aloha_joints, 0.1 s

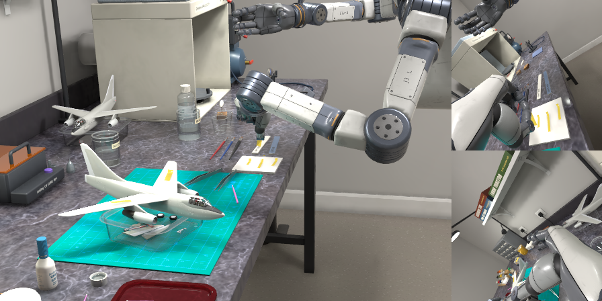R joints 57 70 -63 126 -103 2 -87, 435 -45 327, 1 100 2, 100 -1 0, 96, tips 15 -12 123, 21 106 124, 4 106 125, -13 107 122, -28 104 102. L joints 13 42 -6 103 96 -78 -61, 400 152 87, 11 -36 -93, -19 91 -37, 0, tips 17 -39 106, 19 -51 108, 7 -45 63, -10 -43 56, -22 -42 51. Torso joints 531. Camera 130 1482 505, 24 -92 -32, -97 -24 -4
[0.234, 0.737, -0.104, 1.792, 1.684, -1.360, -1.071, 0.00, 0.017, -0.039, 0.106, 0.019, -0.051, 0.108, 0.007, -0.045, 0.063, -0.010, -0.043, 0.056, -0.022, -0.042, 0.051, 0.989, 1.225, -1.094, 2.194, -1.799, 0.027, -1.525, 1.00, 0.015, -0.012, 0.123, 0.021, 0.106, 0.124, 0.004, 0.106, 0.125, -0.013, 0.107, 0.122, -0.028, 0.104, 0.102, 0.531]

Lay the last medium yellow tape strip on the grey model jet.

[0.158, 0.813, -0.013, 1.929, 1.605, -1.279, -0.967, 0.00, 0.018, -0.042, 0.104, 0.020, -0.046, 0.105, 0.007, -0.045, 0.064, -0.010, -0.043, 0.056, -0.021, -0.042, 0.051, 0.989, 1.225, -1.093, 2.194, -1.799, 0.028, -1.525, 1.00, 0.015, -0.012, 0.123, 0.021, 0.106, 0.124, 0.004, 0.106, 0.125, -0.013, 0.107, 0.122, -0.028, 0.104, 0.102, 0.531]
